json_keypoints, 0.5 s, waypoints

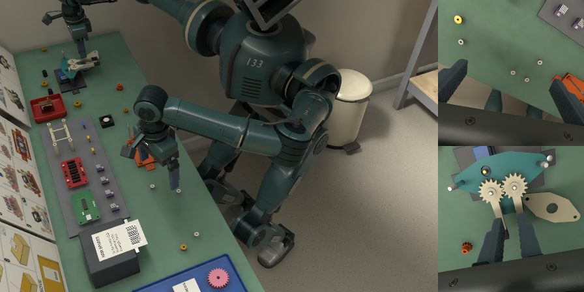R 356 -516 914, 1 1 -100, -29 -96 -1, 19. L 508 134 991, 0 0 -100, 0 -100 0, 110. Base. Camera 899 772 1839, -47 -51 -72, -75 66 2
{"right": {"points": [354.9, -517.4, 1034.0, 361.5, -497.6, 914.2, 350.2, -535.1, 913.8]}, "left": {"points": [507.6, 133.9, 1110.7, 507.7, 68.9, 990.6, 507.6, 198.9, 990.7]}, "base": [0.0, 0.0, 0.000]}

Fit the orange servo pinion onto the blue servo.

{"right": {"points": [318.3, -396.9, 1023.0, 325.9, -376.0, 903.2, 312.5, -416.0, 902.8]}, "left": {"points": [507.5, 134.0, 1110.7, 507.7, 69.0, 990.7, 507.6, 199.0, 990.7]}}
